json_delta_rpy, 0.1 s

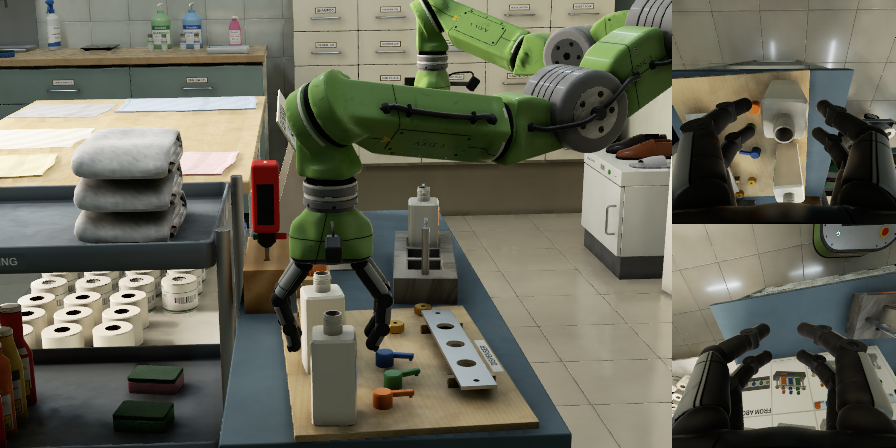R 432 -434 171, 0 0 -100, 0 100 0, 30, tips 18 -23 147, 18 23 147, -18 23 147, -18 -23 147. L 541 423 112, 0 0 -100, 99 10 0, 72, tips 18 44 146, 18 -44 147, -18 -44 146, -18 44 146. Base. Camera 433 1471 519, 9 -96 -26, -100 -9 -1

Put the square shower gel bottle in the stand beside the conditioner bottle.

{"left": {"position": {"x": 0.1, "y": 0.3, "z": -3.3}}}
